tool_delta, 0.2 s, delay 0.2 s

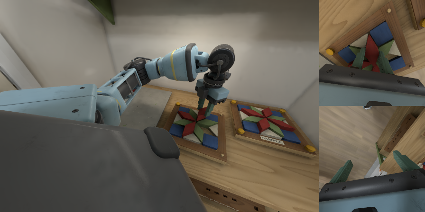R 292 138 -111, 0 100 0, -37 0 93, 110. L 187 303 348, 0 100 0, 37 0 -93, 35. Base. Head 68 39. Camera 1199, 0 63 78, 100 0 0

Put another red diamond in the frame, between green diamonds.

R500500500 L500499521500500500465 B500500500 E499500
